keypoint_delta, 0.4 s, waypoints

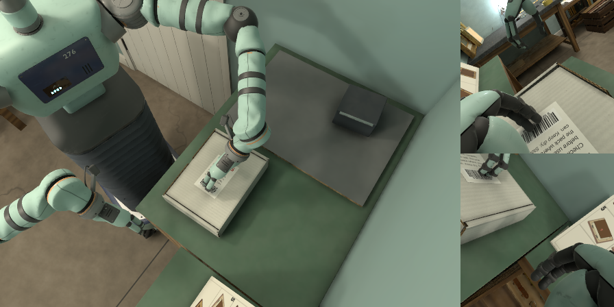R -305 838 211, 0 100 0, 90 0 -43, 47, tips 13 10 104, 18 69 105, 4 69 105. L -85 858 347, -19 97 12, 60 2 80, 65, tips 12 1 104, 18 -77 105, 4 -76 104. Base. Camera 925, -5 90 43, 100 5 0

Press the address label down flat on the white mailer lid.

R499500500505500498497500502t500500500i500500500m500500500 L496507497503499500508503507t501497500m499497502 B500500500
